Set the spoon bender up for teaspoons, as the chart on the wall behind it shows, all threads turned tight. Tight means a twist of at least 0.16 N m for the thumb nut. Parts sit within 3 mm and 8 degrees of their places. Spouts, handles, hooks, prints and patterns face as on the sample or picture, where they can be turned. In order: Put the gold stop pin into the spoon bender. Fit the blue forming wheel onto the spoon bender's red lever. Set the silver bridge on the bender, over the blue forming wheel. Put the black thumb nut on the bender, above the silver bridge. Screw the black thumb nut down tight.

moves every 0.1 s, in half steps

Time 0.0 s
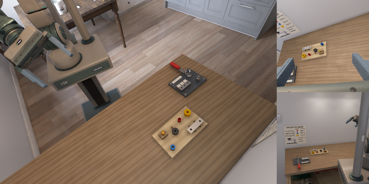C552 R430567330568559456429535439110e373491431

R500500500500500500460
R511510497501500503460
R528528494501500506460
R548548487501500510484
R565566482500502512500
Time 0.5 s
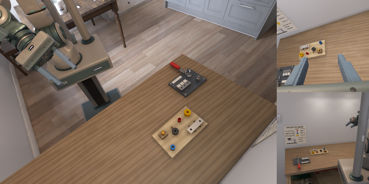C552 R435572328565562456428533439056e375490426

R577574479500502514500
R579580479500502514500
R581580480500502514500
R581580480499502516500
R581580480499500516500
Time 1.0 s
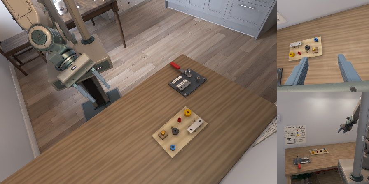C552 R458594322555571455423522441056e387491402

R580582481502500515500
R578582480502502515500
R579580479499502516500
R579578479499502516500
R579578479499502516500
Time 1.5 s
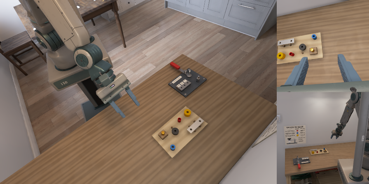C552 R478615318543579456420512442056e414501387

R578578478500502514500
R581578480500500514500
R578574480500502514500
R573568482500502514500
R562556484501500510500e550560472
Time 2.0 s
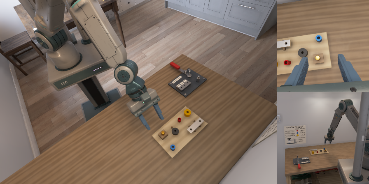C552 R499635313532584457418501443056e437518381

R546542486500500504500e533546473
R527524491e519528484
Re509512496
R503500499500500500500
hold
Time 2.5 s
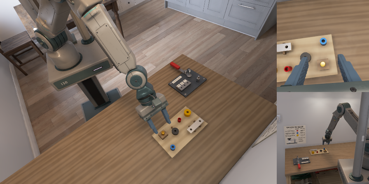C552 R504639311531585456418500443056e442525377

hold
R500504500500500500475
R500520500
R502538501
R503550502
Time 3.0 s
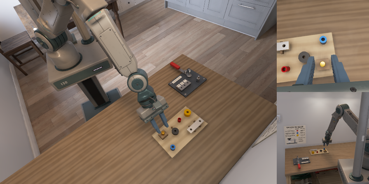C552 R504645311530585457418500443031e444528377

R503552502
R502552501
R502552501
R502544501
R499532502
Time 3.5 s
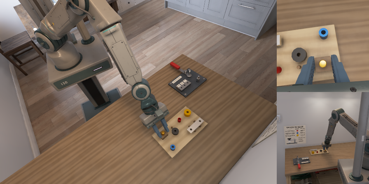C552 R505657312531585456418500443031e453537379

R500516500
R498506499
hold
R500498500500500500469
R500498500
hold
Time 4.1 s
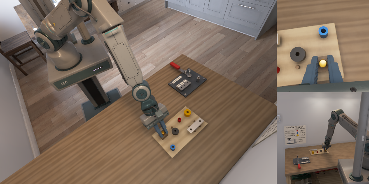C552 R505659312531585456418500443017e454539379

hold
hold
hold
R500492500
R500484500
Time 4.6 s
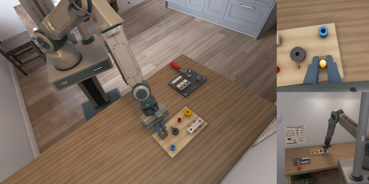C552 R504658312530585456418500443013e454539379

R500474500
R501470503
R509464520500494500500
R523464543500490500500
R538474568500486500500
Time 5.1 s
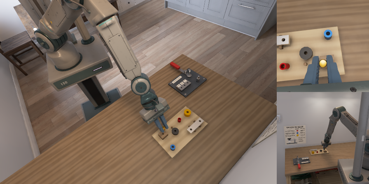C552 R506650316532585457420500440013e450532381

R548486586499482502500
R553494597500480500500
R555498598500480500500
R553500597500482500500
R553502597500482500500
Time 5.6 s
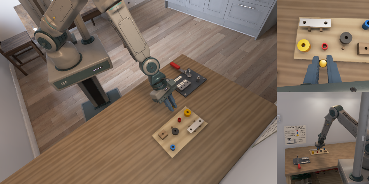C552 R520648340538585463431500428013e454530395

R554500599500480500500
R554500599500480500500
R555500598500480500500
R553500597500482500500
R548504589501482498500
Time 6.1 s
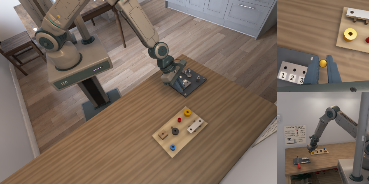C552 R534648365544585470444499417013e457531407

R542506580501484498500
R530514558500488500500
R521520539500490500500
R510516518
hold
